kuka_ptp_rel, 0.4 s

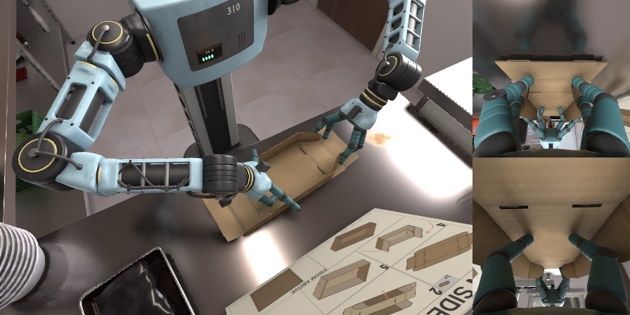R joints 77 53 -88 112 99 -57 -126, 431 -66 28, 0 56 -83, -100 1 0, 52, tips 18 -34 133, 19 34 132, -19 91 116, -19 -93 115. L joints 101 63 -116 112 -60 50 33, 429 142 29, 0 -59 -81, 100 0 -1, 56, tips 17 39 133, 19 -34 132, -19 -55 135, -19 55 136. Torso joints 591. Base. Camera 634 -245 617, -46 21 -86, 52 85 -7

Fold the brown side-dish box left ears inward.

R: PTP_REL {A1 0.00, A2 0.06, A3 0.00, A4 0.08, A5 -0.02, A6 0.01, A7 0.02}
R: GRIP(54.2)
R: SET_thumb({thumb_x 0.4, thumb_y -1.7, thumb_z -3.3})
R: SET_index({index_x 0.0, index_y 6.5, index_z -3.8})
R: SET_middle({middle_x 0.0, middle_y 5.8, middle_z -5.6})
R: SET_ring({ring_x 0.0, ring_y 1.6, ring_z 0.6})
L: PTP_REL {A1 0.04, A2 0.03, A3 -0.01, A4 0.08, A5 -0.05, A6 -0.02, A7 0.07}
L: GRIP(56.1)
